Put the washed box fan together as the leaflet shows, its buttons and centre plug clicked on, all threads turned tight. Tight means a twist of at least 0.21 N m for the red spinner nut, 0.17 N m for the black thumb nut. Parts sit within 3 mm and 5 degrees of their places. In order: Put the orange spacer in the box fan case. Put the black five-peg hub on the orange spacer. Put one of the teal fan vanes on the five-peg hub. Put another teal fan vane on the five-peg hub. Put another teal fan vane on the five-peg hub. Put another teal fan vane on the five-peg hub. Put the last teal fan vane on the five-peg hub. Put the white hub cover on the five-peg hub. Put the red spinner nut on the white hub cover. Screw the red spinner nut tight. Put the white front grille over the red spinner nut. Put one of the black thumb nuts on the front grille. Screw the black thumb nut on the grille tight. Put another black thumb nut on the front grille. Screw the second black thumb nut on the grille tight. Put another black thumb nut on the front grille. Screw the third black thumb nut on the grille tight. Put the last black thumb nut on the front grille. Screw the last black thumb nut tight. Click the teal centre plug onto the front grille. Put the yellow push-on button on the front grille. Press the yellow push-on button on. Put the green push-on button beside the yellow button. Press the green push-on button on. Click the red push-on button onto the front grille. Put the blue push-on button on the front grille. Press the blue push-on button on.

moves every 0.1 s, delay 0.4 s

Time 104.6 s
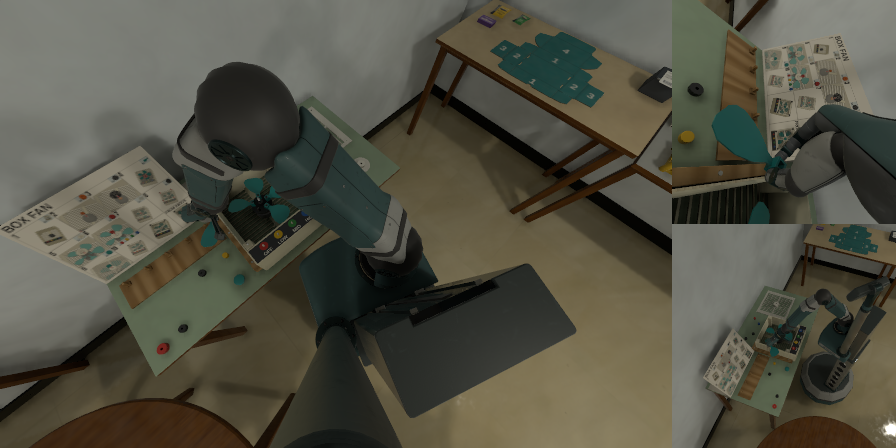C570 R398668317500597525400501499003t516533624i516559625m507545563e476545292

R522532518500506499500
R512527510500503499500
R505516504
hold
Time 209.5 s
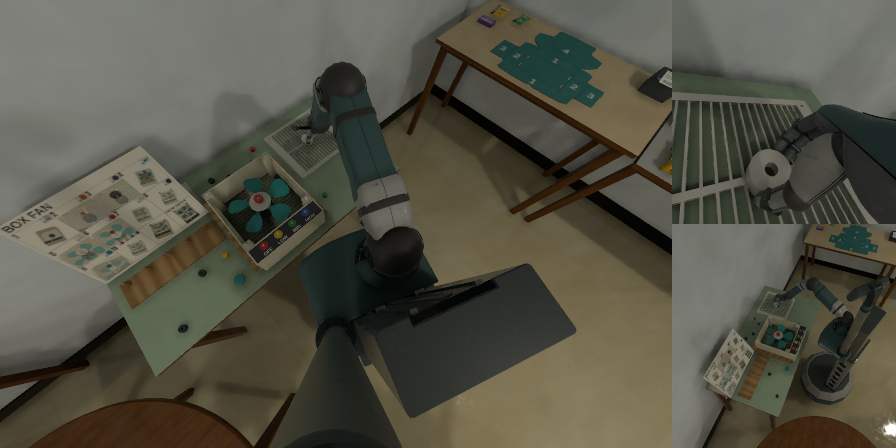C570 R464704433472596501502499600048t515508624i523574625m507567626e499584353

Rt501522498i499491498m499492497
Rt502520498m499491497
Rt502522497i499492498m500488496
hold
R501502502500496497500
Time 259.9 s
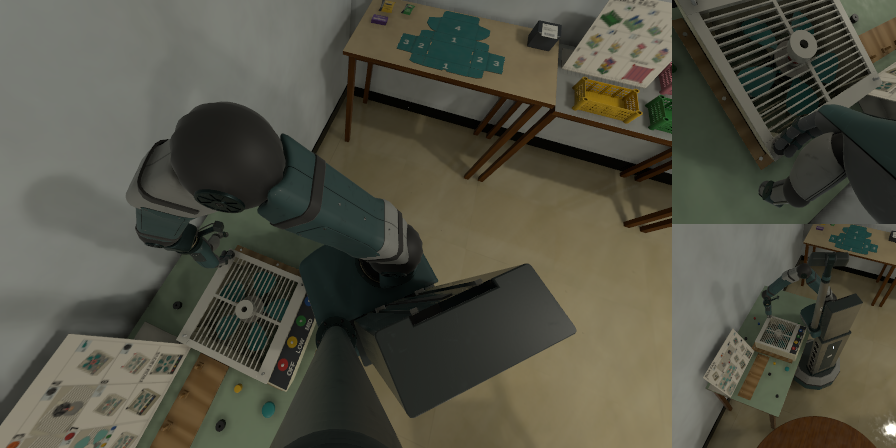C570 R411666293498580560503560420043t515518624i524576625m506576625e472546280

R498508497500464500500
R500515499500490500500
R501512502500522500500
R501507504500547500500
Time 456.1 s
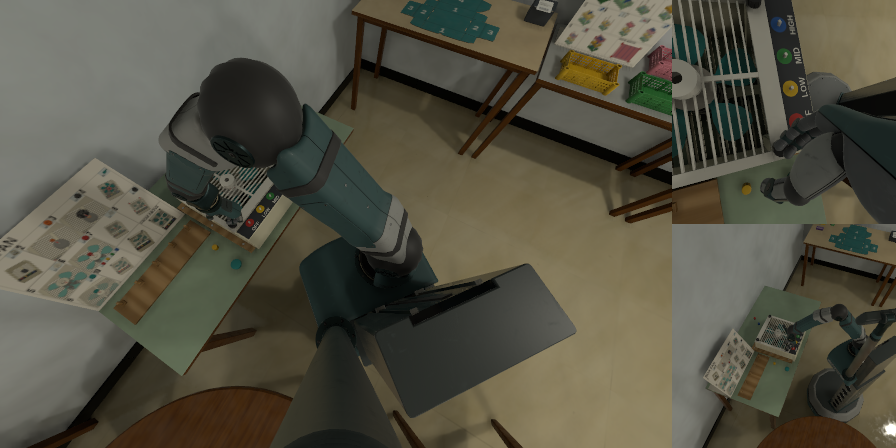C570 R404665314437577489575564518036t515522624i524573625m506573625e476544292

R500507501518448505500
R498504500520449505500
R498503499522449504500
R498502498523450503500
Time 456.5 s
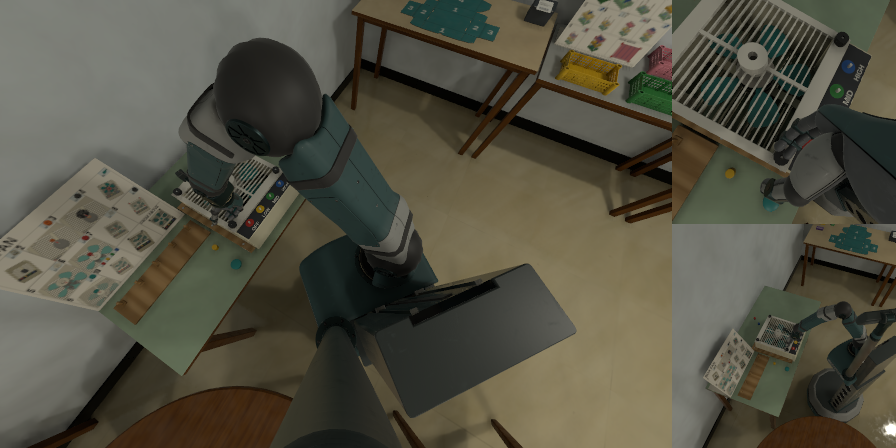C570 R407665314449575457534563569037t515521624i524573625m506573625e481541293

R498503497525451502500
R499503496526452501500
R499504495528452501500
R500505494529454500500
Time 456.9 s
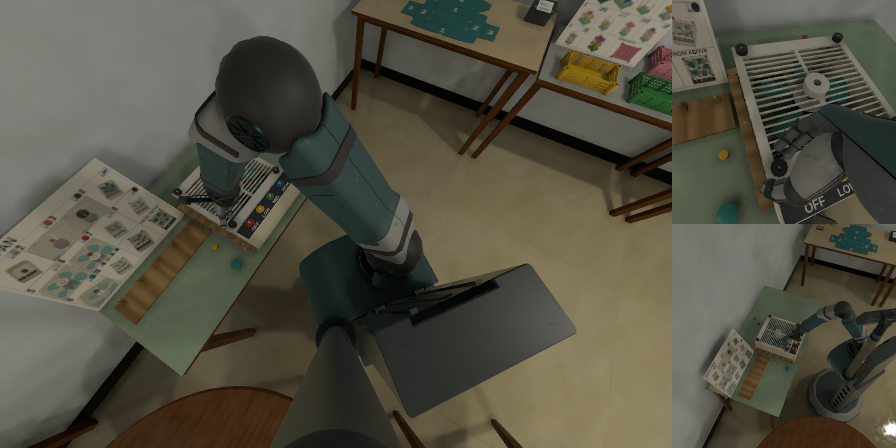C570 R408667314480586453468540586038t515520624i524573625m506573625e481542294

R501506494529456500500
R502506494528461500500
R502506495522470500500
R501505497516480500500
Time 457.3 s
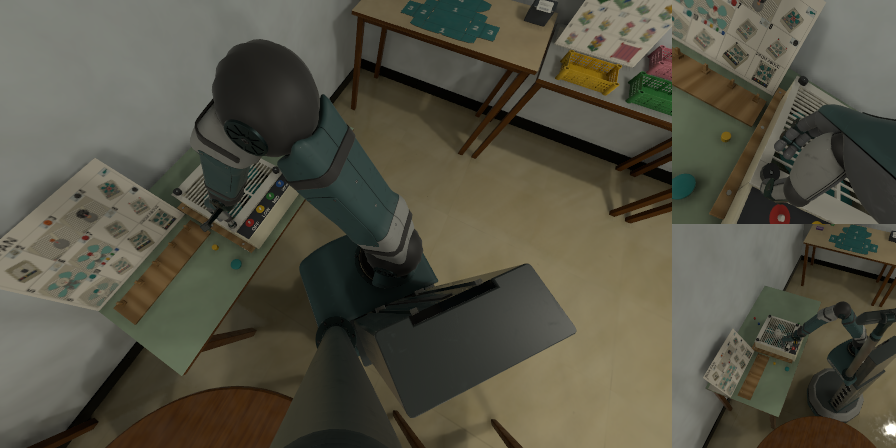C570 R408669313502599483416511553038t515520624i524573625m506573625e480542293

R500503498509489500500
hold
hold
hold
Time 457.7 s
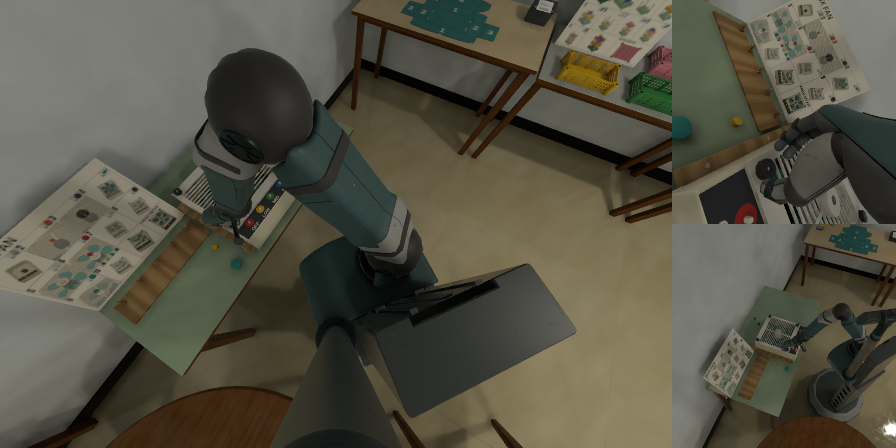C570 R408672313500597523400500501038t515520624i524573625m506573625e478543291

R501505500
R501510500
R500510500
R500508500
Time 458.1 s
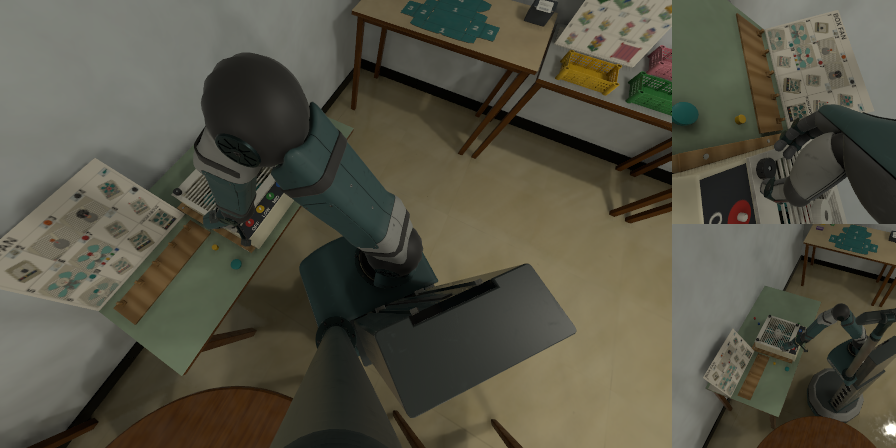C570 R408672313497595531400500491038t515520624i524573625m506573625e477543291

hold
hold
R500501500
Rt500505500i500495500m500496500
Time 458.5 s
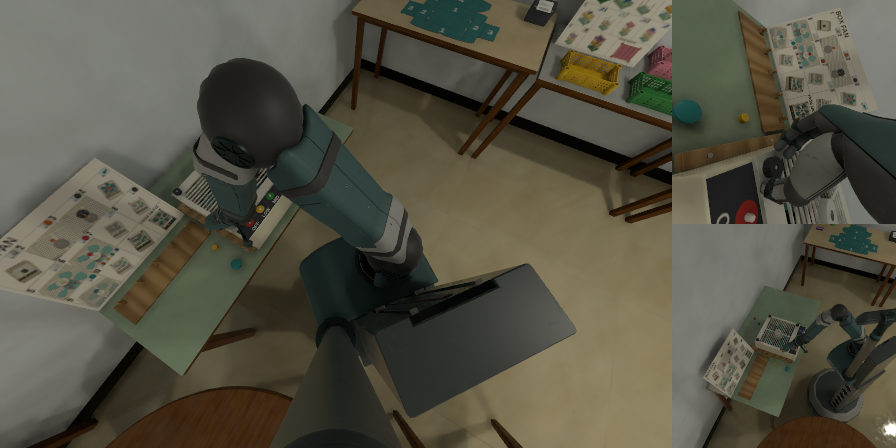C570 R409675313497595530400500491038t515520624i524573625m506573625e475545292

hold
Ri500501500m500496500
Rt500504500m500496500
Rt500503500m500496500
Rt500503500m500496500
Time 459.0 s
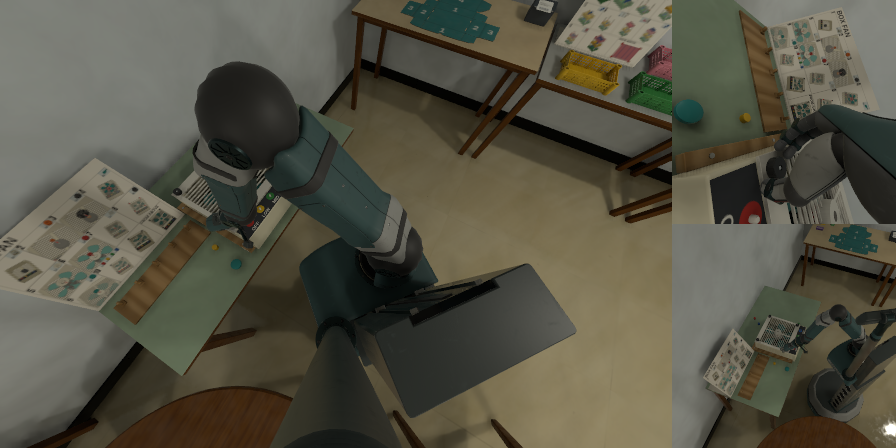C570 R408676313497595530400500491036t515521624i524573625m506572625e474546292

Rt500503500m500496500
Rt500504500m500496500
Rm500501500
Rt500505500m500501500
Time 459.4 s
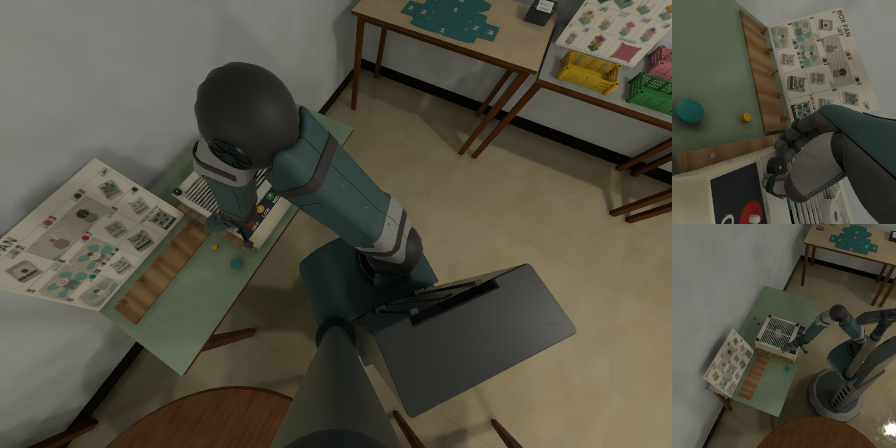C570 R408677313497595530400500491028t515527624i524573625m506567625e474546292

hold
Rt500506500
Rt500507499
hold
Rt499508499
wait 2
Rt500505499
Rt500513496i499495499m500495498
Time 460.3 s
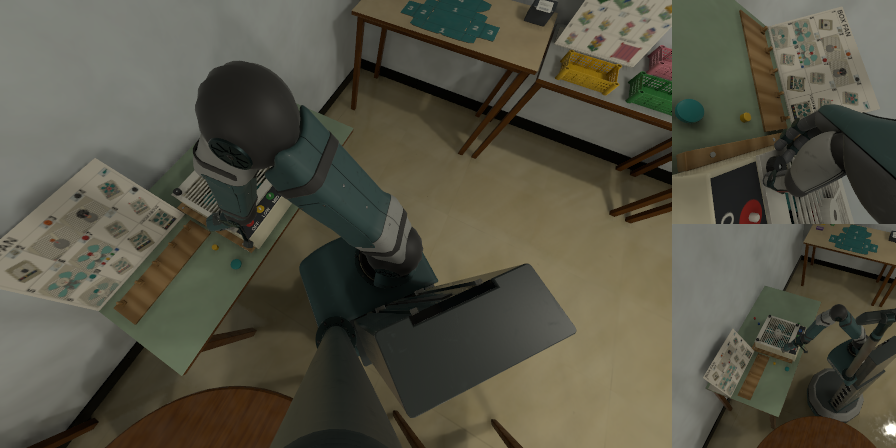C570 R409676313498595530400500492026t516530626i524574625m507566626e474545292

Rt501521493i499491499m499491497
Rt502527490i499489498m499488496
Ri499492498m499488495
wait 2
R498502501499502500500
R498501502496505500500i500498500m500488495
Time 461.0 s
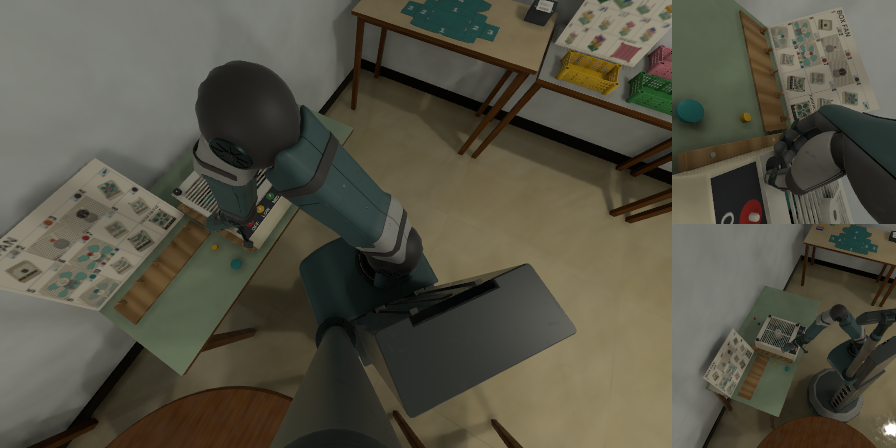C570 R409676313497595530400500492020t515532625i523570625m506565625e474545292

R498501502494508500500
R498501502493509500500
R498501503493509500500
R498501503493509500500
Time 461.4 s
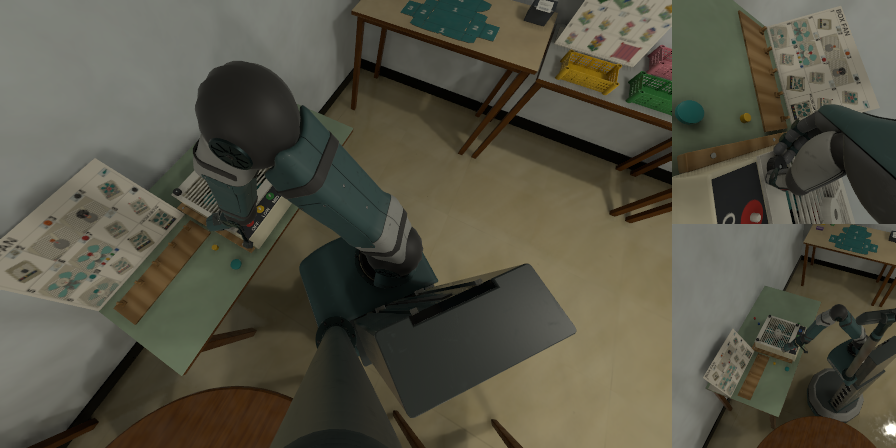C570 R409676312498596529400500493018t514533625i523567624m506565625e474545292

R498501502494509501500t505524491i500497500
R497500502494509501500
R497500502493509501500
R497500502493510501500t506524491
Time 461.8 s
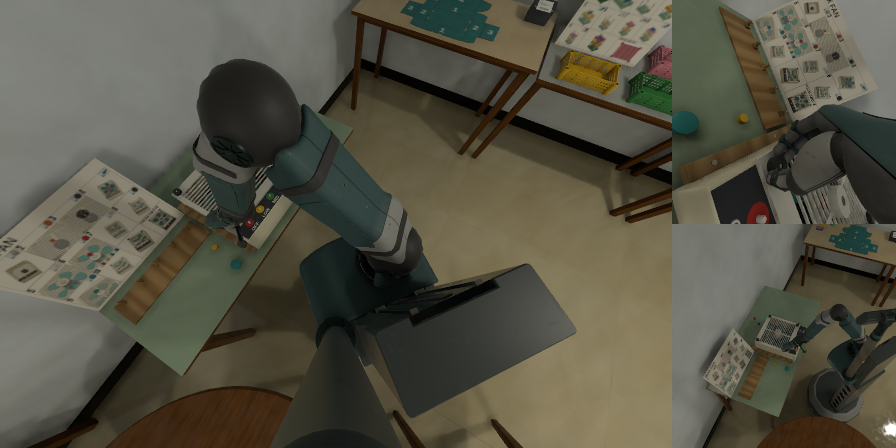C570 R409676313501598519400500506017t513533625i523565624m507566625e475545292

R498500502494510502500
R498500502494509502500t508525491i499498499
R498500502494509502500
R498500502494510502500
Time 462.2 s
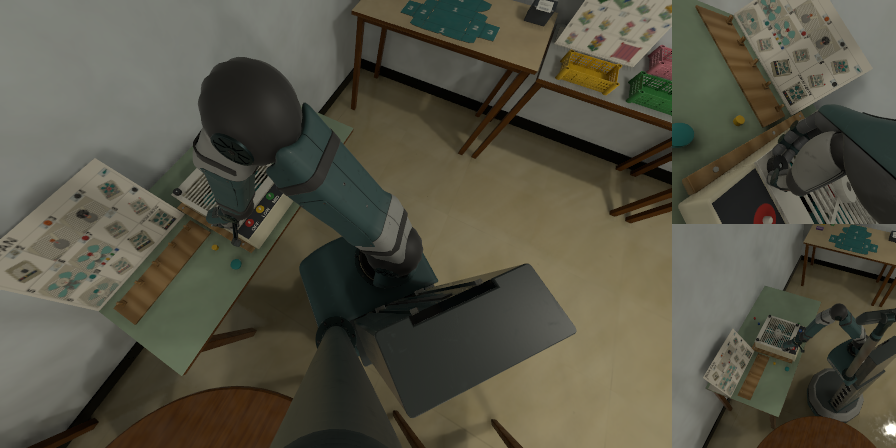C570 R409676313502599510402500519017t512533625i523564624m507565625e475545293

R498500502494510503500
R498500502494510503500
R498500502494509503500t510525491m499489496
R498500502494509503500
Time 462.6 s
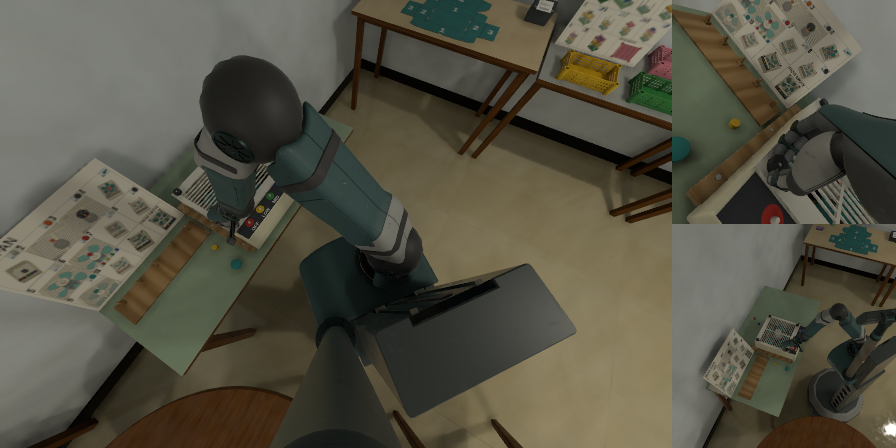C570 R409676313501600501405500531017t512533625i523564624m507565625e475545294

R498500502494509503500
R498500502494509504500
R499500502496507503500
hold
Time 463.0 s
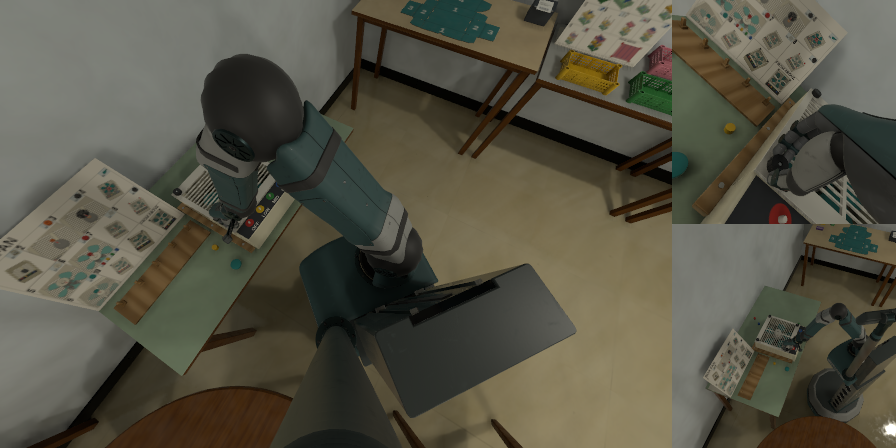C570 R409676313497600493410500544017t512533625i523564624m507565625e475545294

hold
Rt504518494m499491497
Rt501506498i500499500m500497499
Rt500499500i500501500m500501500
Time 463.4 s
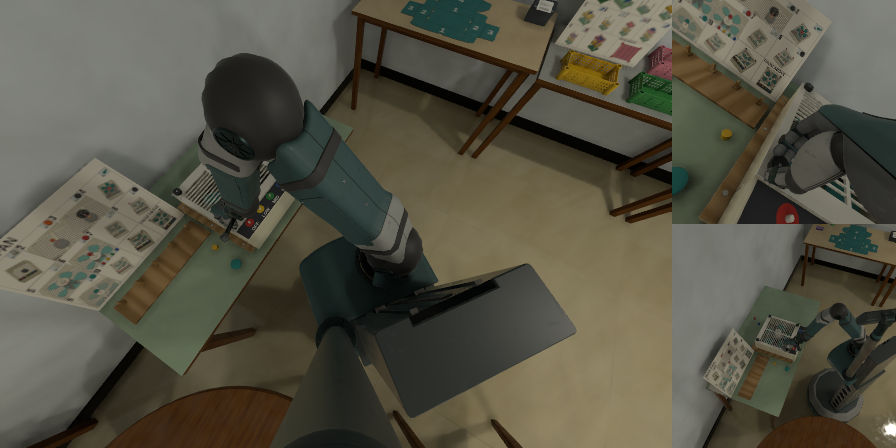C570 R408676313492599487415500553015t517534625i523564624m507565625e475545295

Rt500497500i500504500m500503500
Rt501496500i500506500m500505500
Rt500487499i501510501m500510500
Rt499486498i501507501m500506500
Rt499492499i501503501
R500500500t499498500
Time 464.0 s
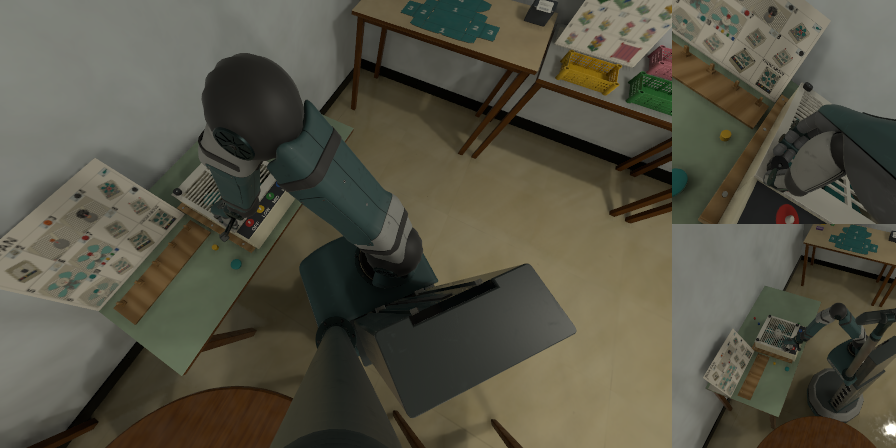C570 R408676313492599487415500553021t516530625i523566624m507567625e475546295

Rt500502500
hold
R500500499503495498500t500501500
R499499499507489496500i500501500
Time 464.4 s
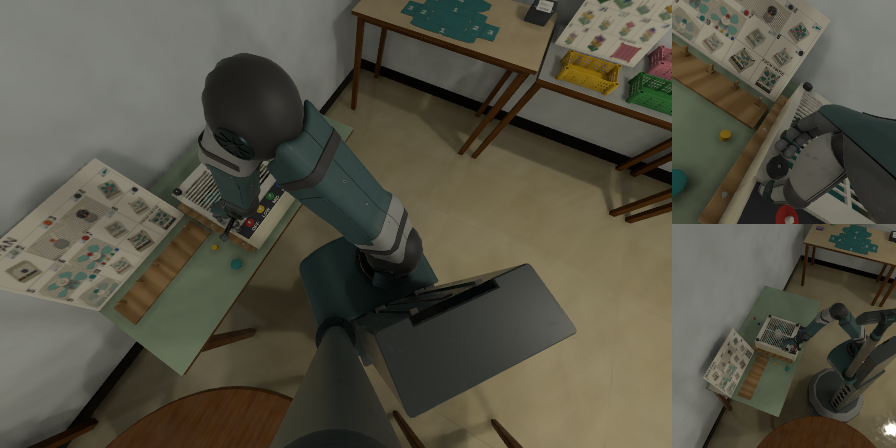C570 R408676314492599487415500553040t515519624i524573625m507574625e475546295

R499499498509486496500
R499499498510485496500
R500500498510484496500
R500500497510484496500
R500500497511484497500
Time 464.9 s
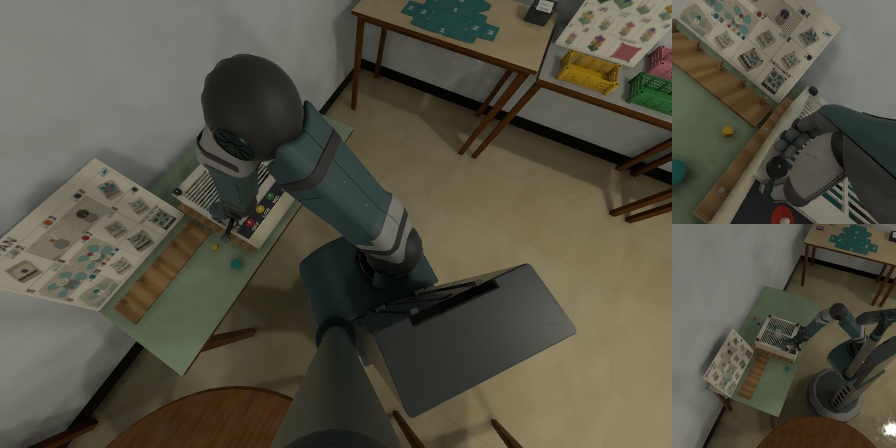C570 R408676314496600493410500544039t516520624i524573625m507574625e475546295

R500500498511484498500
R501501498511485499500
R501502497511485499500
R501501497511486500500
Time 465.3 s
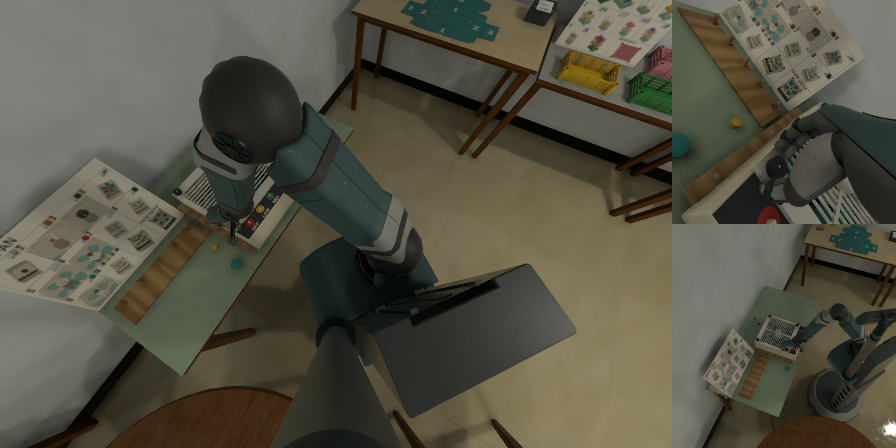C570 R408676313502600507403500522039t516520624i524574625m507574625e475545293

R501502498509488500500
R501501499505493500500
hold
R500500500500500500500
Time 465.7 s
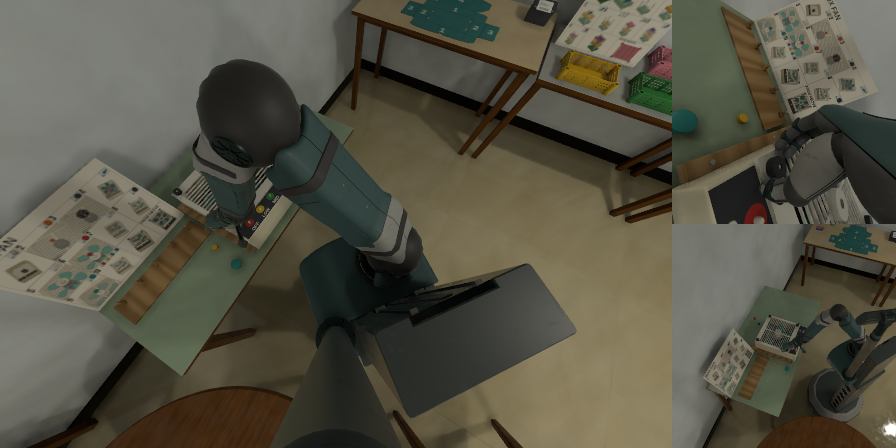C570 R408676313500597524400500500039t516520624i524574625m507574625e475545292

Rt500504500i500496500m500496500
hold
Rt500504500i500501500m500496500
Rt499504500i500502500m500496500
Rm500496500
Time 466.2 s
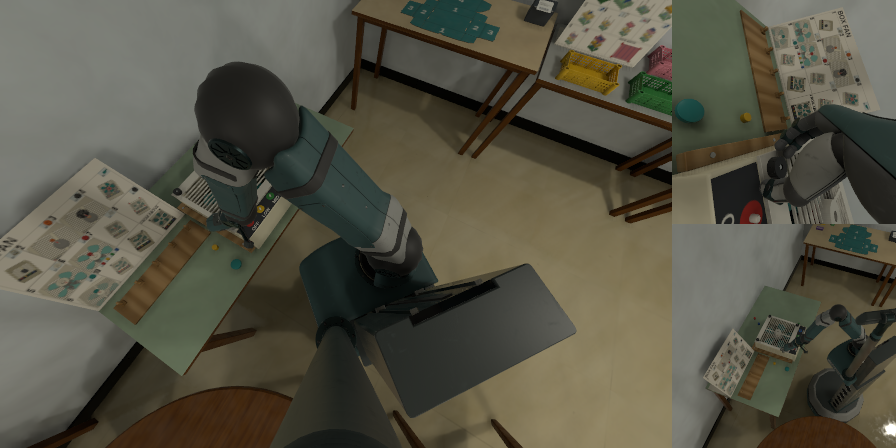C570 R409677313497595531400500491039t516520624i524574625m507574625e474546292

Rt500503500m500496500
Rt500504500m500496500
Rm500496500
Rt500504500m500495500
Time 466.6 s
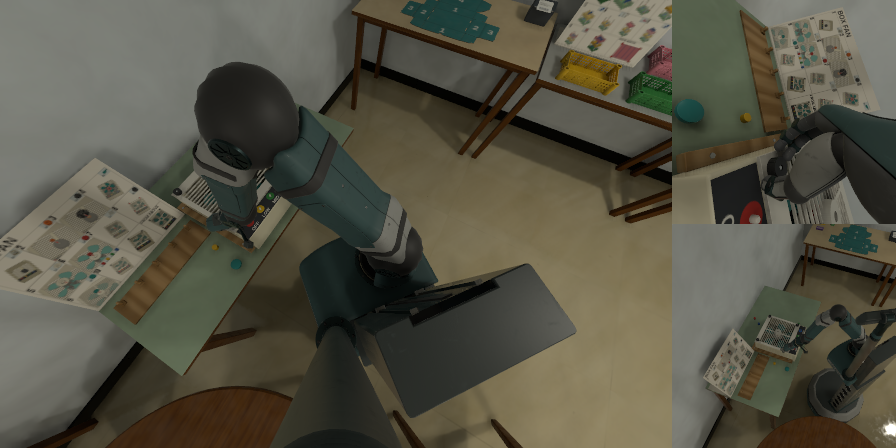C570 R409677313497595530400500491032t516524624i524574625m507569625e474546292

Rt500505500m500501500
Rm500501500
Rt500506499
Rt500507499
hold
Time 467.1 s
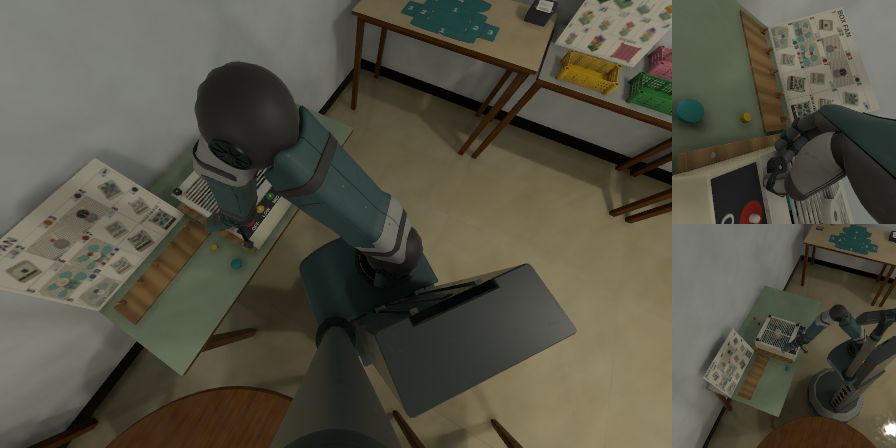C570 R409676313497595530400500491027t515528625i524574625m507565626e474546292

hold
Rt500507499
hold
Rt500507499
Rt500507499
Rt500508499
hold
Rt501513496i499496500m499494498
Rt502523491i499491498m499489495
Rt503532486i499487497m499485493
Rt503529487m499485493
Rt503529487m499485494
Ri499495500
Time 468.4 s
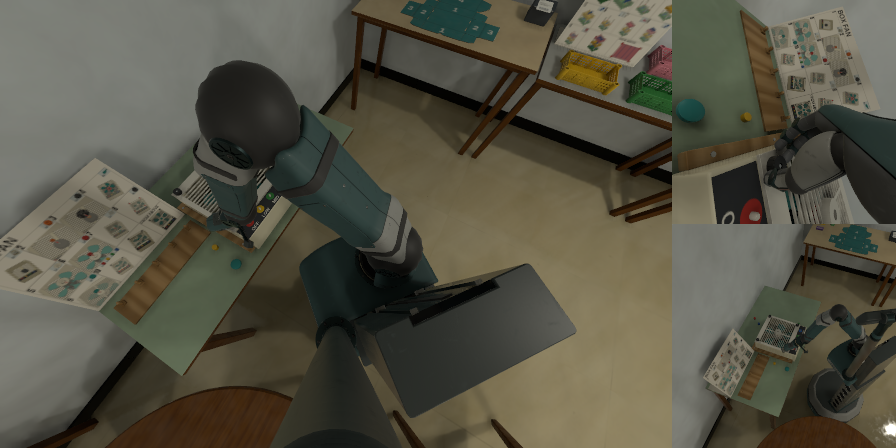C570 R409676313498595530400500491024t515531626i524574625m507566626e475545292

hold
hold
hold
R498502503497503500500
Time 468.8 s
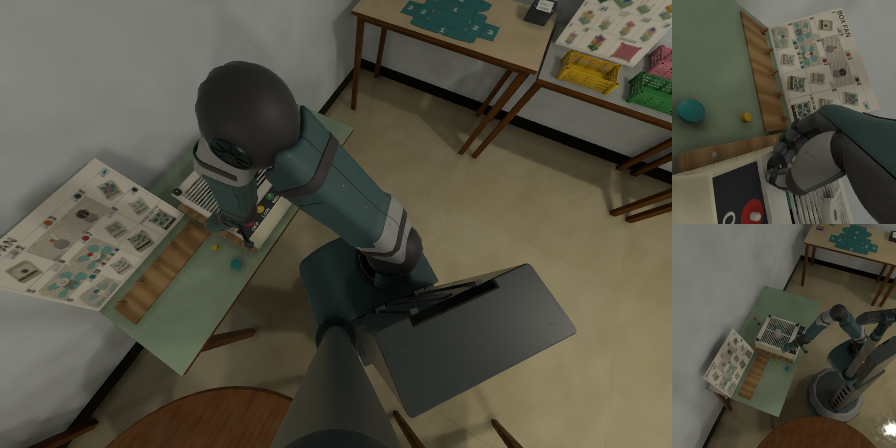C570 R409676312497595530400500491017t515533624i523566623m506565625e474545292

R498501503495507499500
R498501504494508499500
R498501504493509500500
R498501504493509500500
R498501504493509500500t507530488i500499500m500484493
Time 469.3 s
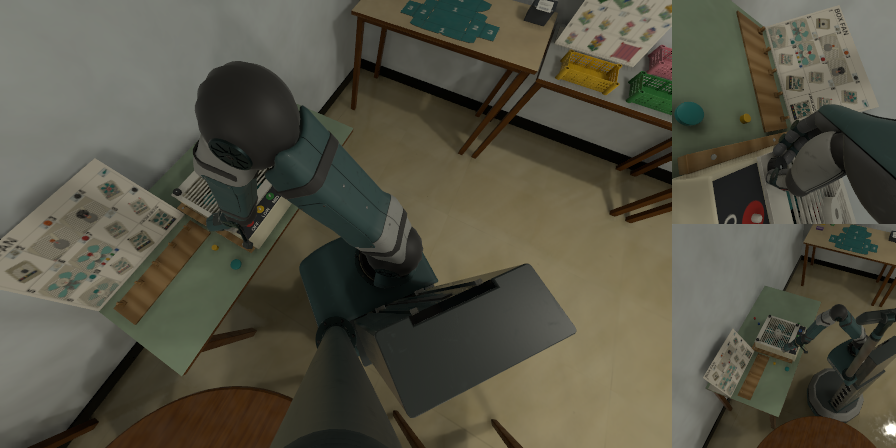C570 R409676312498596528400499495017t514533624i523565624m506565625e474545292

R498501504494509501500
R498500503494509501500
R498501503493510501500i500497499m498485494
R498501503493510501500
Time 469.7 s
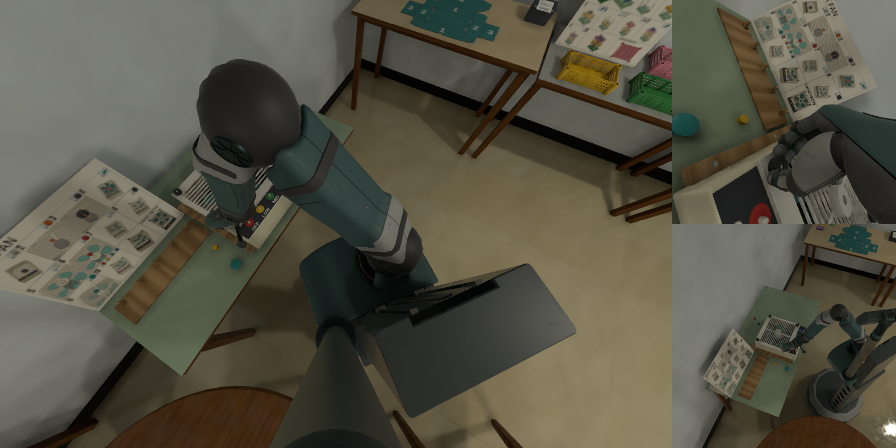C570 R409676312501598518400500507016t512533624i523563624m506566625e475545292

R498501503493510501500
R498501503494510502500
R498500503494510502500
R498500503494509502500t509529488i499498499
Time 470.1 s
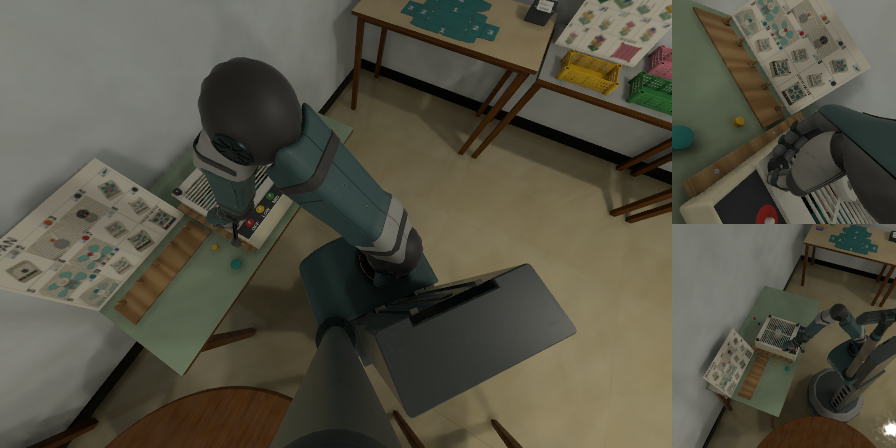C570 R408676313502600509402500520016t512533625i523563623m507566625e475545293

R498500503494509503500
R498500503494510503500
R498500503494510503500
R498500503494510503500
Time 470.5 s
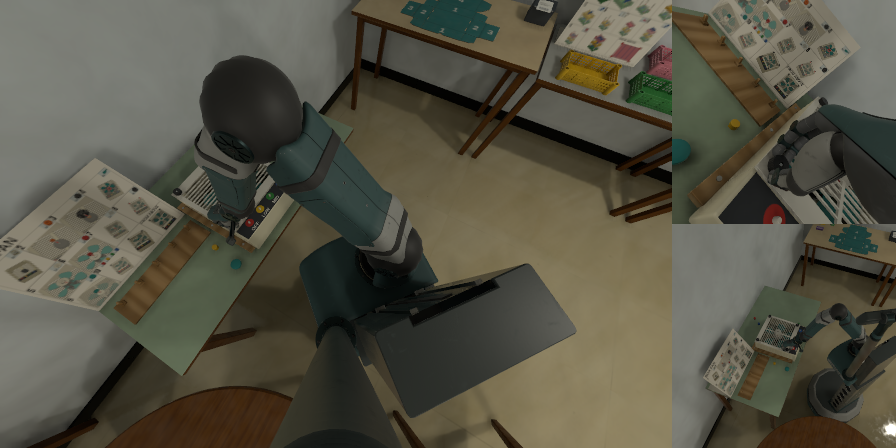C570 R409676313500600500406500533015t512534624i524563623m506565625e475545294

R498500503494510504500
R498501503495509503500t512529488i499496499
R498501502497505502500
hold
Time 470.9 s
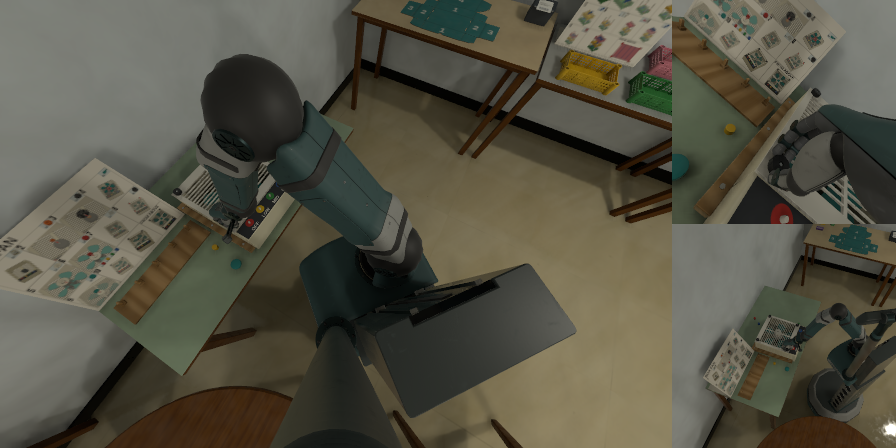C570 R409676313496600492411500545016t511534624i523564623m506566625e475545294

hold
Rt510523492i499496499m499488495
Rt504508498i500499500m500496499
Rt500499500i500501500m500501500
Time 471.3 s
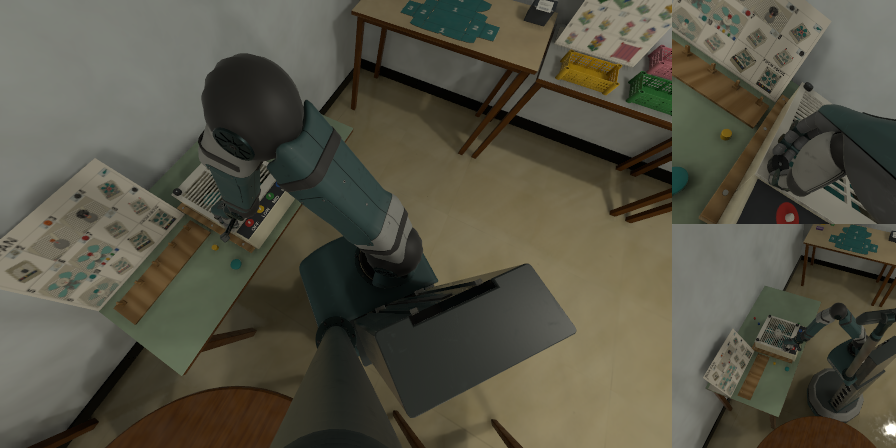C570 R408676313492599487415500553016t511534624i523564624m506566625e475546295

Rt500497500i500503500m500504500
Rt501496500i500506500m500506500
Rt503487499i500510501m500509500
Rt505487499i501507501m500505500
Rt505491499i501503501m500502500
Rt502498500
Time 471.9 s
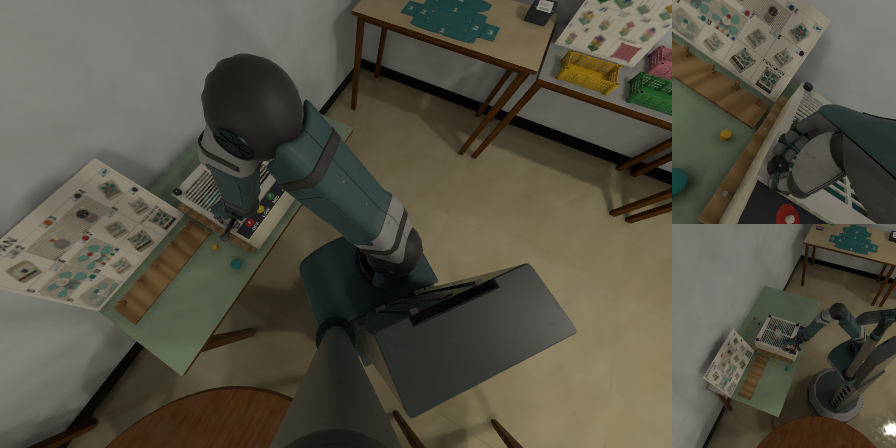C570 R408676313492599487415500553022t510530625i523566624m506568625e475546295

Rt501502500m500501500
hold
hold
R500493500
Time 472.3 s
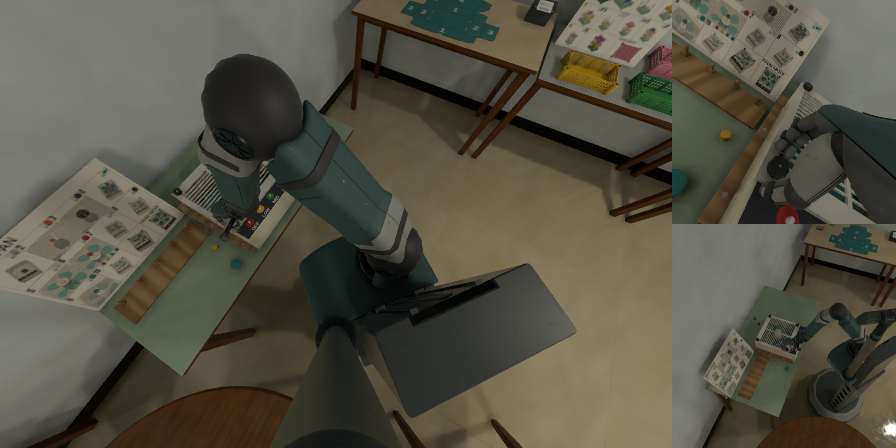C570 R408676313491599487415500553040t515518624i524573625m506573625e475546295

R500486500
R501489500
R501496500
hold
hold
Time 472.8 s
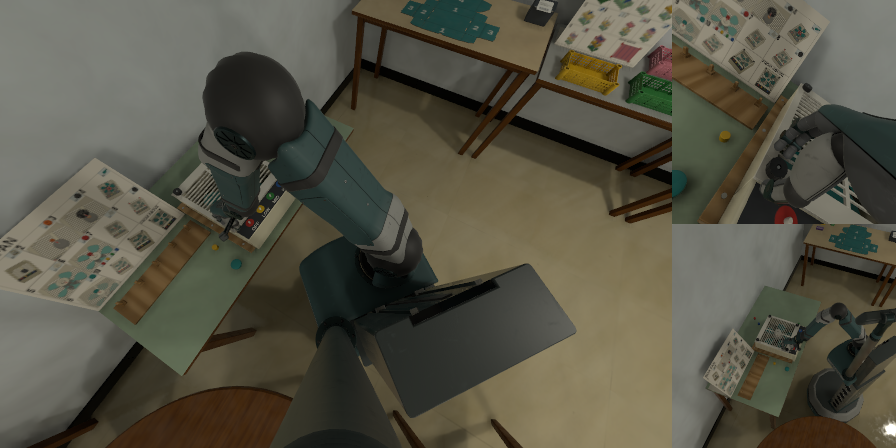C570 R408675313491599487415500553039t515520624i524573625m506574625e476545295

R500500500
Rt500497501i499505501m500496498
Rt500487502i497516502m499483488
Rt500476501i495522501m499471468
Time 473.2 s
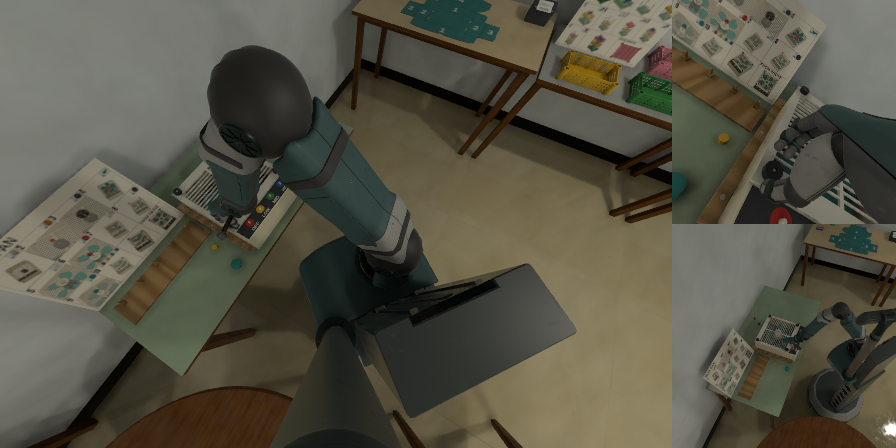C570 R408673313492599487415500553039t515520624i524573625m506574625e478543294

Rt500473499i493526498m500476458
Rt500480497i494518497m501488464
hold
Rm500500492
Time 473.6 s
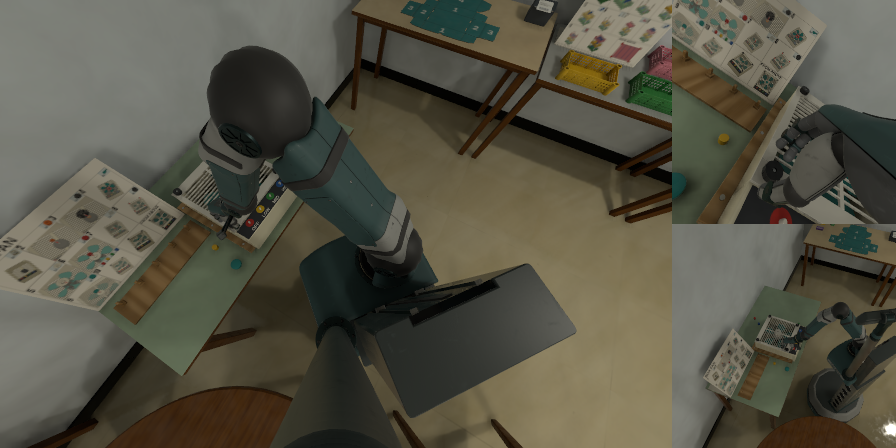C570 R408673314492599487415500553046t515512625i522584627m506562618e478543294

hold
hold
R500500491500497500500t500513502i499487502
R500501480502493499500t500517502i499483502
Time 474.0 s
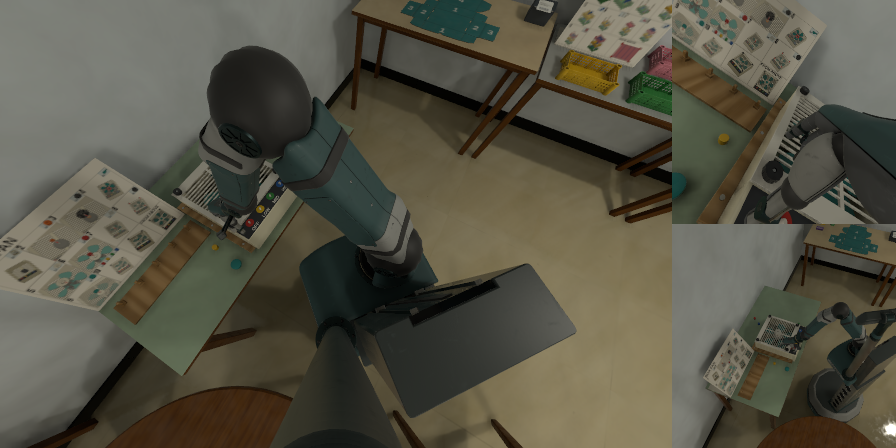C570 R408673314491599487415500553071t515488623i516605624m506544576e478543294

R500503472503489498500t500515501i500485501
R499505468504486498500t500510500i500489500
R499509467505484498500t500509500i500490500
R499512468506484498500t500502500i500500499
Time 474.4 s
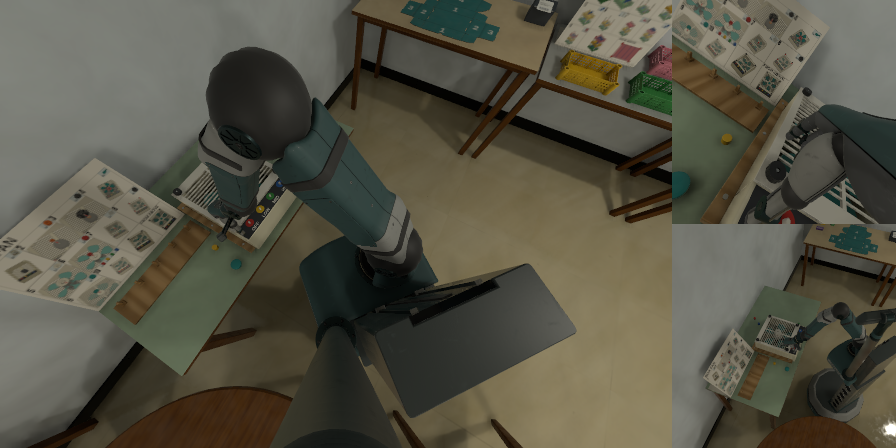C570 R408673311492599487414500551062t515494624i515598625m506544574e478543293

R499517469505485498500t501508500i501494500m500500499
R499522470505486499500t500502500i500496500m500499500
R499521477504489499500
R500517484502493499500t500502500
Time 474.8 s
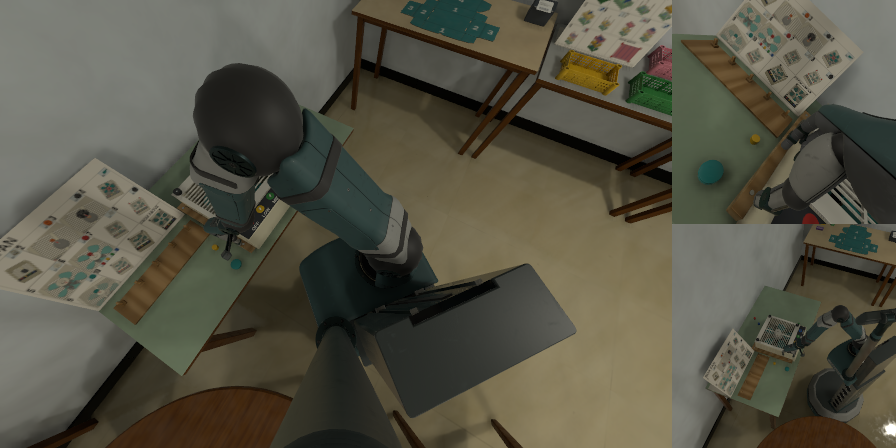C570 R408676299497600493405500532039t515509625i515583626m506544574e476544289

R500510492i500499500
Rt500503500
R500500499t500507499i501491499m500500499
Rt501515497i502483497m501500497
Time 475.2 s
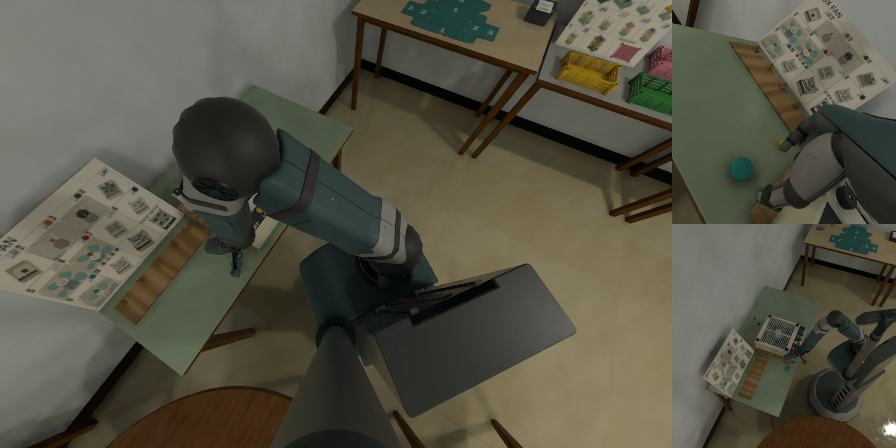C570 R408684289500600500401500514034t515512625i515579626m506543574e469548285

Rt500500499i500501500m500501500
hold
Rt499492501
Rm500500501
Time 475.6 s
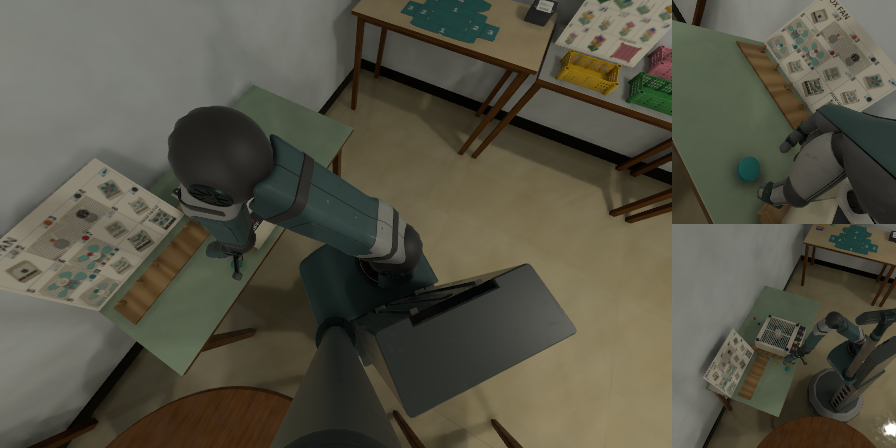C570 R408686287500600500401500513026t515517624i516574625m506543574e467550284

R498506499
R493520497500499500500
R491531496
R492536496500499500500
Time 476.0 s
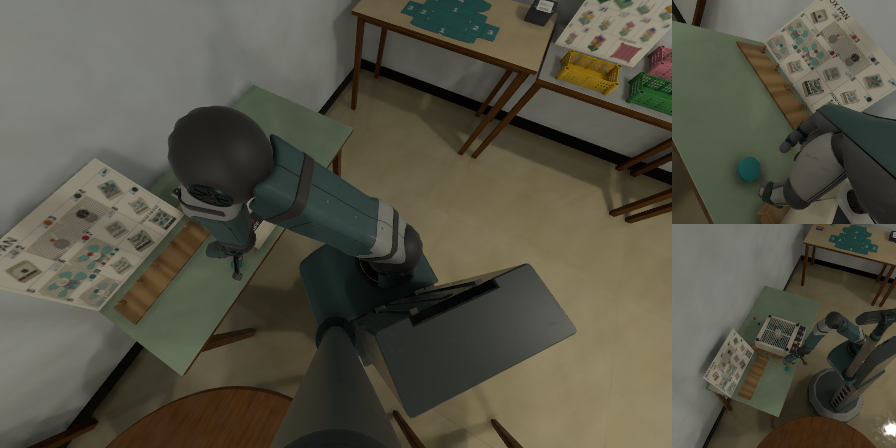C570 R408686287500600500401500513029t515516624i515577625m506544574e467550284

R495533498500499501500
R498525499
R499515500
R500506500
